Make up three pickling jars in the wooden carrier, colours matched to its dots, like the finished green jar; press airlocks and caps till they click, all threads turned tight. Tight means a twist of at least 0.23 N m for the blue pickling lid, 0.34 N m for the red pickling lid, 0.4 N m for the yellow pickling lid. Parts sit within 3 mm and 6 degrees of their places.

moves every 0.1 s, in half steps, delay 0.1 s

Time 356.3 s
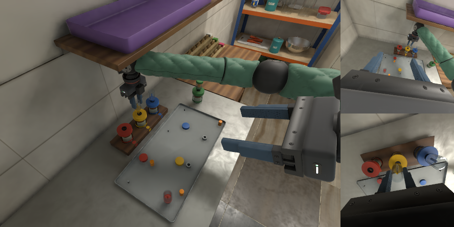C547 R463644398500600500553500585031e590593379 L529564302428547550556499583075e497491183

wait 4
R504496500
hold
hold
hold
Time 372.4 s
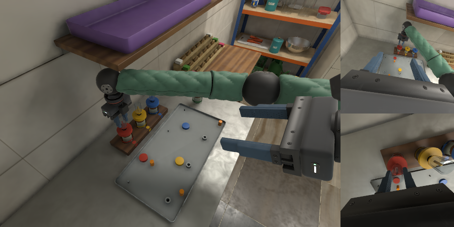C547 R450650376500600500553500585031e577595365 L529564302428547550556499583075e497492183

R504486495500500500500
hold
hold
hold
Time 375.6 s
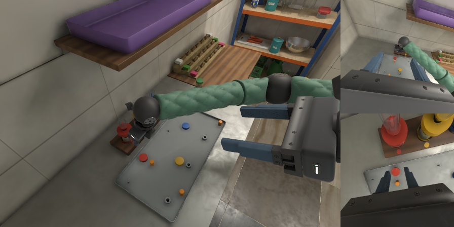C547 R470657358473595517553500585038e607611385 L529564302428547550556499583075e497491183

R533526461518500531500
R527524465517500528500
R524526473512500518500
R525536471506500507497
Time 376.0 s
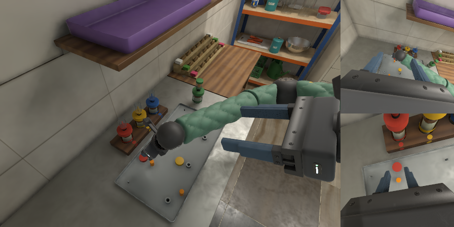C547 R477663350453583529554501584038e617619388 L529564302428547550556499583075e497491183

R521532480501500503497
R514524486500500500497e502512494
R507512494
hold
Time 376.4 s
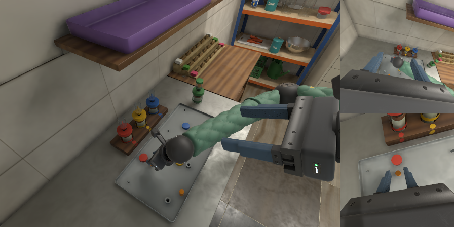C547 R481671346450581531553501584035e621623387 L529564302428547550556499583075e497491183

hold
R503496499
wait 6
R501504498
R499512497
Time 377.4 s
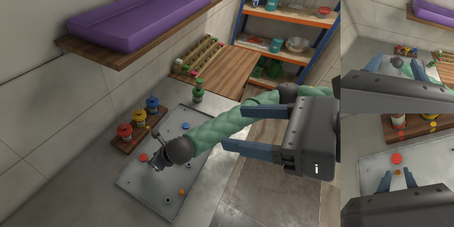C547 R481671346450581531554500584035e621623387 L529564302428547550556499583075e497491183

R499522497
R501528498
R501526498
R501516498
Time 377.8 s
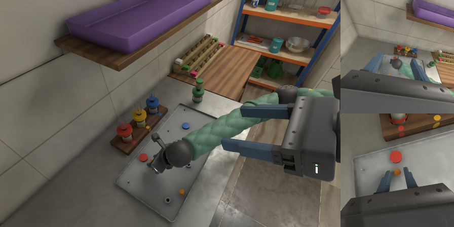C547 R481677346450581531554500584035e621626386 L529564302428547550556499583075e497491183

hold
R501498498
R501496498500498500480
hold
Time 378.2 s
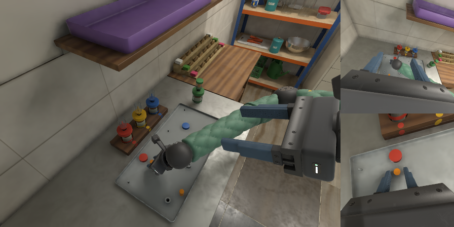C547 R481679346450581531553500585035e621627385 L529564302428547550556499583075e497491183

hold
hold
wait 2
R500486500
R497472503
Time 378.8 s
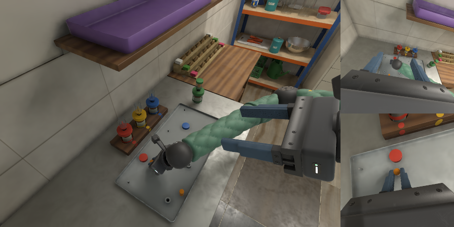C547 R481679346450581531553500585017e621627385 L529564302428547550556499583075e497491183

R488452514e481476505
R475436524e474466507
R464420537e468460504
R455414542e463460500
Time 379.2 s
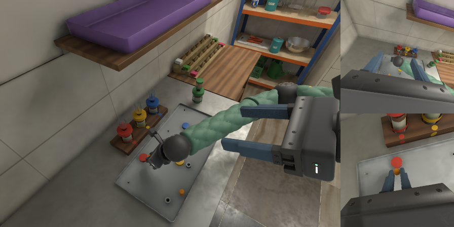C547 R478670349450581531553500585017e619622387 L529564302428547550556499583075e497491183

R450412549e459452501
R448414548
R448416550
R449420553
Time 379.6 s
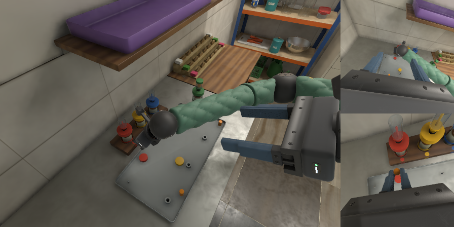C547 R467652359450581531553500585017e612612389 L529564302428547550556499583075e497491183

R445424556
R444430553e450458484
R454454544e457468483
R465476538e464482481
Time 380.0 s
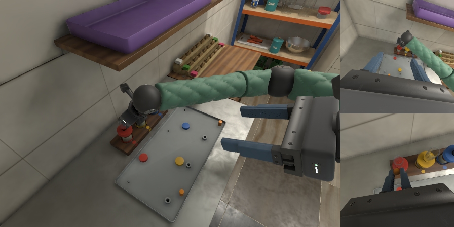C547 R455637370450581531553500585017e604602387 L529564302428547550556499583075e497491183

R479500520
R493512508
R499512502
hold
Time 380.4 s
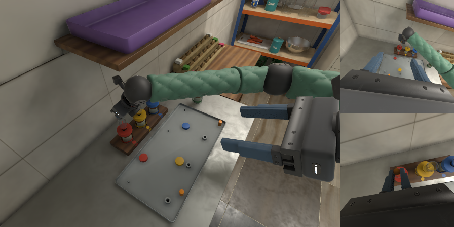C547 R449636376450581531553500585017e601600386 L529564302428547550556499583075e497491183

hold
hold
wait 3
R503502497
R505510498
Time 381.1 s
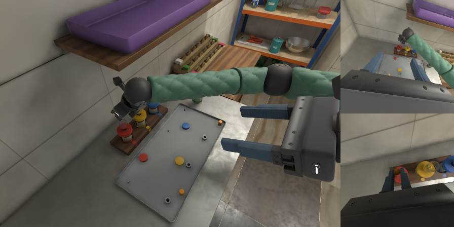C547 R449637376450581531553500585017e601601386 L529564302428547550556499583075e497491183

R505516498
R503516499500500500509
R501508498
hold
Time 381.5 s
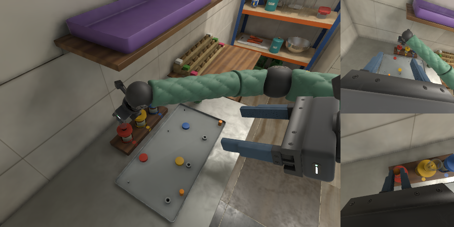C547 R450641376450581531553500585021e601603385 L529564302428547550556499583075e497491183

hold
hold
hold
hold
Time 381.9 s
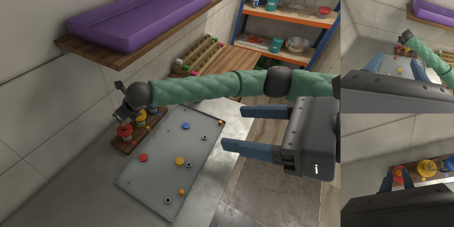C547 R450641376450581531553500585026e601603385 L529564302428547550556499583075e497491183

hold
hold
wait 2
R503486497
R510478491
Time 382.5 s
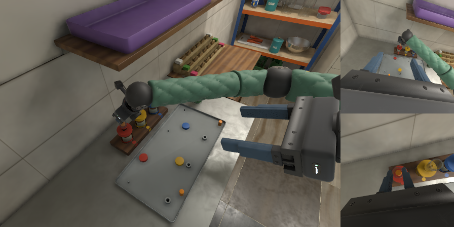C547 R450641376450581531553500585026e601603385 L529564302428547550556499583075e497491183

R526480474
R546492456500500500503e514508508
R563504439e526518510
R575514427e531530508
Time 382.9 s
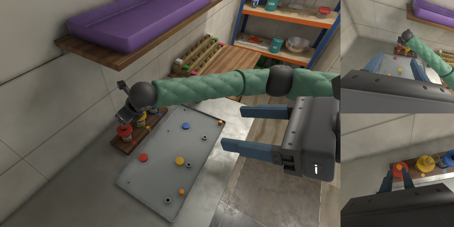C547 R455638371450581531553500585026e604603387 L529564302428547550557499582075e497491183

R580526420e532534506
R577530421500502500500e529534503
R579534422e528536500
R577536421500500500503e527538498
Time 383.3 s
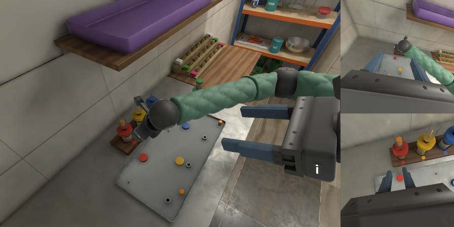C547 R471643355450581531553500585029e613609391 L529564302428547550556499583075e497491183

R576538423e523536496
R577538421e522536494
R576540423e521538491
R576544423501500498503e520540489
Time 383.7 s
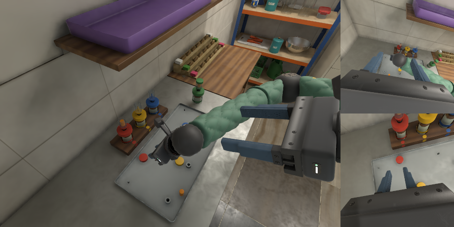C547 R488651339450580531553500585032e620616391 L529564302428547550556499583075e497491183

R573546426e518542488
R572548428e517542485
R568550432e517544483
R557548443e515538484
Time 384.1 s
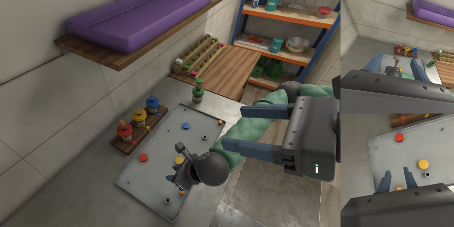C547 R504661323450581532553500585035e625624389 L529564302428547550556499583075e497491183

R536540465e510528487
R517530483e506518491
R505514493
R501504496
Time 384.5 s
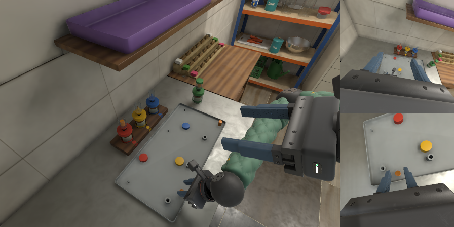C547 R512670315450581532553500585035e628630387 L529564302428547550556499583075e497491183

hold
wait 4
R499496497
hold
hold
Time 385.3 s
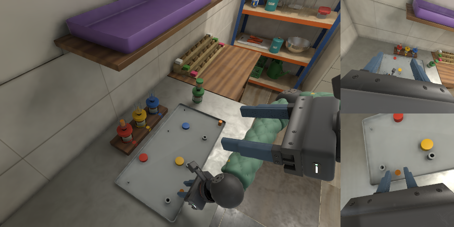C547 R512671315450581532553500585035e628631386 L529564302428547550556499583075e497491183

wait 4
R501504498
R501512498
R501524496
R501530496
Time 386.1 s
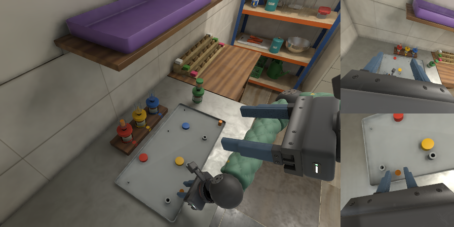C547 R512672315450581532553500585035e628631386 L529564302428547550556499583075e497491183

R501526498
R501518498499500502500
hold
hold
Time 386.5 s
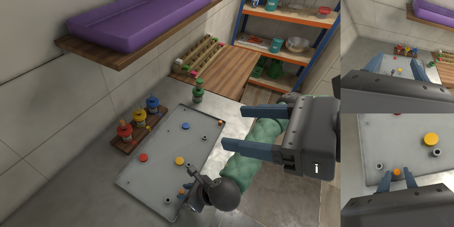C547 R512678315450581531554500584035e629634385 L529564302428547550556499583075e497491183

hold
R501498498500500500480
hold
hold
hold
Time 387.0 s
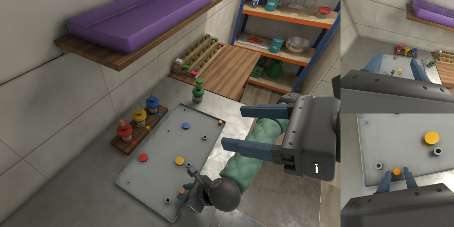C547 R512679315450581531554501584031e630634385 L529564302428547550556499583075e497491183

hold
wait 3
R500484500e492490503
R498470506e491482507
R485456526e492474514
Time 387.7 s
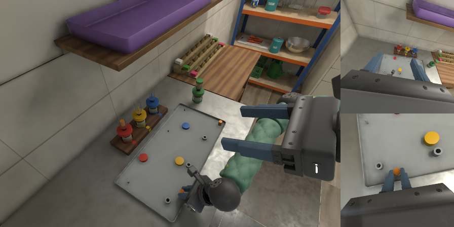C547 R511678315450581531554501584017e629634385 L529564302428547550556499583075e497491183

R472448549e494466519
R462442569e495458524
R457440580e497456525
R454444583e496458522
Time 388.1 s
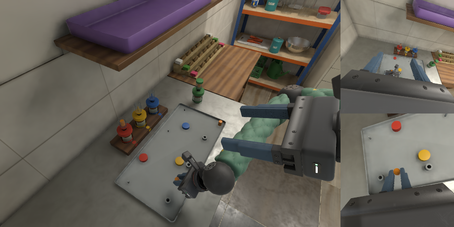C547 R506668325450581531553501584017e628626390 L529564302428547550556499583075e497491183

R453444585e494458519
R452446588e491460516
R450448588500500500500e488464513
R451452586e486468509
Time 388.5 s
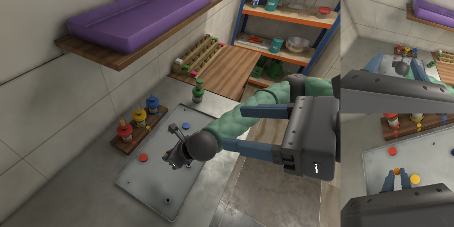C547 R495656343450581531554501584017e628617395 L529564302428547550556499583075e497491183

R449450589e484466509
R450452592e481468505
R452456588e478470502
R449456589e475472498
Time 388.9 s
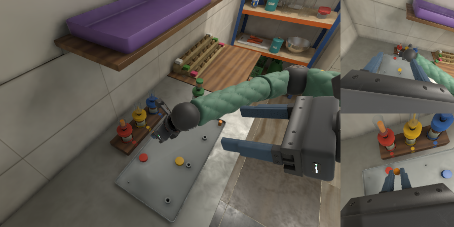C547 R484647363450581531553500585017e626609397 L529564302428547550556499583075e497491183

R448456591e469472496
R449460589e468476494
R451464590e461476491
R455472581
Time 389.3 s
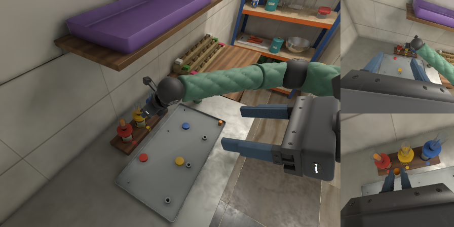C547 R473639383450581531553501585017e622602398 L529564302428547550556499583075e497491183

R462482569
R477496542
R488506519
R497506501
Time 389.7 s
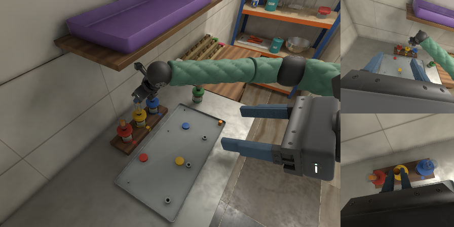C547 R464636398450581531553501584017e617599397 L529564302428547550556499583075e497491183

hold
hold
hold
hold
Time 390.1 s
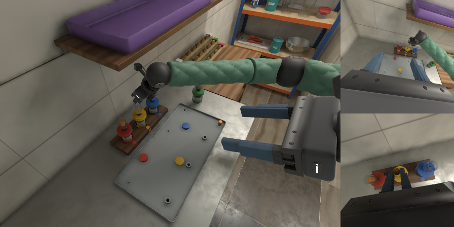C547 R464637398450581531553501584017e617599396 L529564302428547550556499583075e497491183

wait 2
R501504498
R499510497
R499514497
R499514497500500500509
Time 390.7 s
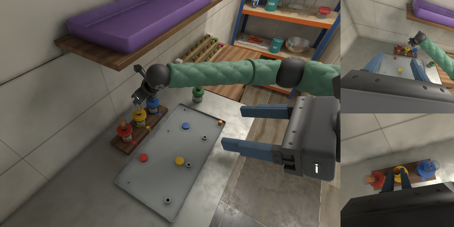C547 R463639398450581531553500584017e617600396 L529564302428547550556499583075e497491183

hold
R501500496
hold
hold
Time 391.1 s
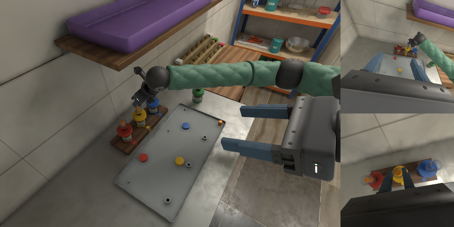C547 R463641398450581531554501584026e617601396 L529564302428547550556499583075e497491183

hold
hold
hold
hold
